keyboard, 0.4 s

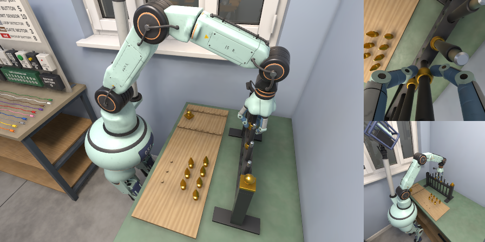R 232 504 522, -2 99 11, 95 5 -30, 23, tips 0 -20 146, 17 9 146, -17 10 146. Base. Camera 787, -3 67 74, 100 5 0

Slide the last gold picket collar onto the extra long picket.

> z7 thumb 0 -13 4 index 15 10 6 middle -15 7 5
